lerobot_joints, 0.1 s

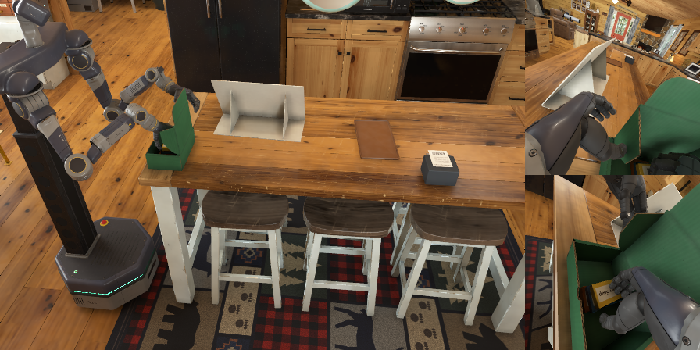R joints 28 51 -70 94 50 -73 2, 474 -12 70, -1 -2 -100, 64 77 -2, 49, tips 15 15 124, 22 81 125, 4 78 125, -13 78 121, -28 81 109. L joints 19 19 -11 107 32 -69 42, 540 146 158, 33 -75 -57, -91 -41 0, 58, tips 15 -8 124, 21 -80 125, 4 -81 125, -12 -81 122, -28 -83 109. Torso joints 657. Base. Camera 1121 -1544 1170, -11 77 -62, 99 13 -2
{"right_j1.pos": 28.4, "right_j2.pos": 51.3, "right_j3.pos": -69.9, "right_j4.pos": 93.8, "right_j5.pos": 50.0, "right_j6.pos": -72.7, "right_j7.pos": 1.7, "right_grip.pos": 51, "right_thumb_x.pos": 15.4, "right_thumb_y.pos": 15.5, "right_thumb_z.pos": 124.2, "right_index_x.pos": 21.9, "right_index_y.pos": 81.3, "right_index_z.pos": 125.3, "right_middle_x.pos": 4.1, "right_middle_y.pos": 78.2, "right_middle_z.pos": 125.3, "right_ring_x.pos": -12.6, "right_ring_y.pos": 78.2, "right_ring_z.pos": 121.4, "right_little_x.pos": -27.5, "right_little_y.pos": 80.6, "right_little_z.pos": 108.9, "left_j1.pos": 19.3, "left_j2.pos": 18.7, "left_j3.pos": -11.5, "left_j4.pos": 106.8, "left_j5.pos": 32.2, "left_j6.pos": -69.1, "left_j7.pos": 41.9, "left_grip.pos": 60, "left_thumb_x.pos": 14.7, "left_thumb_y.pos": -7.6, "left_thumb_z.pos": 124.2, "left_index_x.pos": 21.4, "left_index_y.pos": -79.8, "left_index_z.pos": 125.2, "left_middle_x.pos": 4.4, "left_middle_y.pos": -80.7, "left_middle_z.pos": 125.1, "left_ring_x.pos": -12.3, "left_ring_y.pos": -81.1, "left_ring_z.pos": 121.6, "left_little_x.pos": -27.6, "left_little_y.pos": -82.8, "left_little_z.pos": 109.2, "t1.pos": 656.7, "forward.pos": 0.0, "left.pos": 0.0, "turn_left.pos": 0.0}

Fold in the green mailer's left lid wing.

{"right_j1.pos": 27.8, "right_j2.pos": 51.2, "right_j3.pos": -70.5, "right_j4.pos": 92.6, "right_j5.pos": 50.0, "right_j6.pos": -73.3, "right_j7.pos": 1.7, "right_grip.pos": 53, "right_thumb_x.pos": 15.3, "right_thumb_y.pos": 15.5, "right_thumb_z.pos": 124.2, "right_index_x.pos": 21.8, "right_index_y.pos": 85.6, "right_index_z.pos": 125.9, "right_middle_x.pos": 4.1, "right_middle_y.pos": 78.3, "right_middle_z.pos": 126.3, "right_ring_x.pos": -12.6, "right_ring_y.pos": 77.5, "right_ring_z.pos": 121.5, "right_little_x.pos": -27.6, "right_little_y.pos": 80.6, "right_little_z.pos": 108.9, "left_j1.pos": 19.8, "left_j2.pos": 20.0, "left_j3.pos": -11.3, "left_j4.pos": 105.3, "left_j5.pos": 35.7, "left_j6.pos": -70.4, "left_j7.pos": 38.9, "left_grip.pos": 60, "left_thumb_x.pos": 16.7, "left_thumb_y.pos": -8.1, "left_thumb_z.pos": 124.2, "left_index_x.pos": 21.3, "left_index_y.pos": -80.0, "left_index_z.pos": 125.2, "left_middle_x.pos": 4.4, "left_middle_y.pos": -80.1, "left_middle_z.pos": 125.1, "left_ring_x.pos": -12.3, "left_ring_y.pos": -81.2, "left_ring_z.pos": 121.6, "left_little_x.pos": -27.7, "left_little_y.pos": -82.7, "left_little_z.pos": 109.1, "t1.pos": 656.1, "forward.pos": -0.1, "left.pos": 0.0, "turn_left.pos": 0.0}
